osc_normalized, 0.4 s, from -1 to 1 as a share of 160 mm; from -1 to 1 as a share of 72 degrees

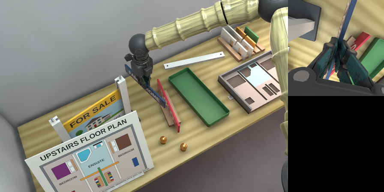R 714 -508 179, 0 0 -100, -41 -91 0, 7. Base. Camera 310 143 1144, 31 -49 -81, -89 -46 -6

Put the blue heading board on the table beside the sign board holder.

[-0.002, 0.001, -0.570, -0.001, 0.004, -0.229, 1.00, 0.000, 0.000, 0.000]
